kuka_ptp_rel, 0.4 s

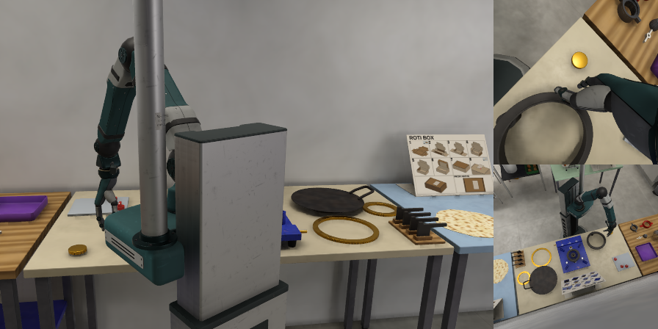R joints -1 37 112 31 -53, 477 -7 922, -35 -49 -80, 46 65 -60, 44, tips 62 54 112, 24 115 119, 4 112 128. Torso joints 708. Base. Camera -774 576 1464, 72 -65 -26, -67 -75 3

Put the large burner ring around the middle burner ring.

GRIP(27.0)
SET_thumb({thumb_x -9.9, thumb_y 24.1, thumb_z -19.8})
SET_index({index_x -0.2, index_y -2.3, index_z 1.6})
SET_middle({middle_x 0.8, middle_y 10.2, middle_z -9.7})
